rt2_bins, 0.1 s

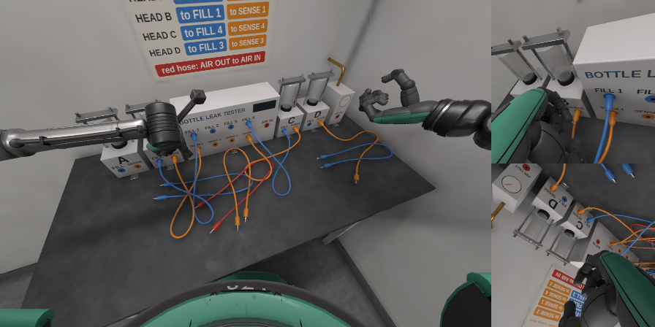R 512 -303 1161, 81 42 41, 29 32 -90, 14, tips 18 27 107, 17 67 108, 7 43 74, -10 40 66, -22 39 59. L 460 192 979, 22 -15 -96, -57 -82 0, 14, tips 17 -27 107, 17 -67 108, 6 -44 74, -10 -40 66, -21 -39 59. Base. Head 0 47. Camera 109 0 1351, 63 0 -78, 0 -100 0

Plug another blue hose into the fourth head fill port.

0 130 124 128 136 131 124 218 128 128 128 128 128 128 128 128 128 128 128 128 128 128 128 128 128 128 128 128 128 218 128 128 128 128 128 128 128 128 128 128 128 128 128 128 128 128 128 128 128 128
